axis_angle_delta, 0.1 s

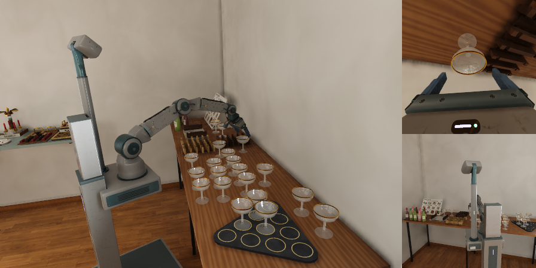R 869 47 137, 50 2 -87, -2 100 1, 110. Base. Camera -259 -1317 729, 48 82 -31, 85 -52 -6

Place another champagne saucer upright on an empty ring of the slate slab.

position: 0.0 0.0 -0.4
base: 0.0 0.0 0.0
